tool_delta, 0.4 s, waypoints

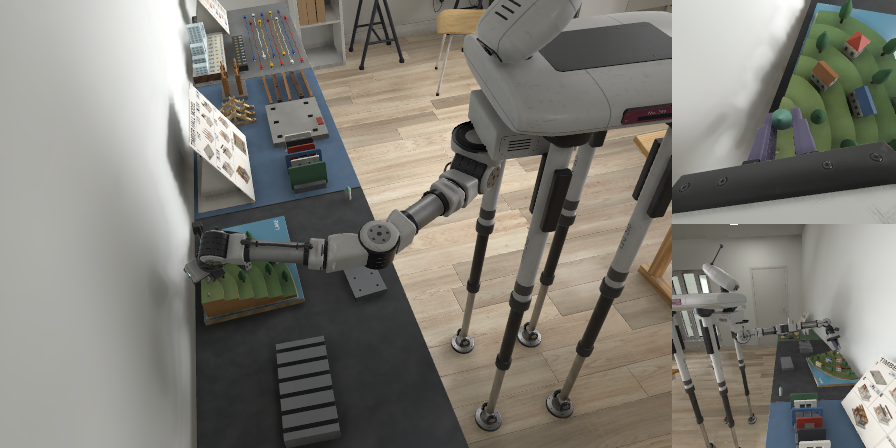R -420 958 880, -40 81 42, 73 0 69, 19. Base. Camera 1084, -5 68 73, 100 8 0

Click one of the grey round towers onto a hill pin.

R493499513500499500481 B500500500
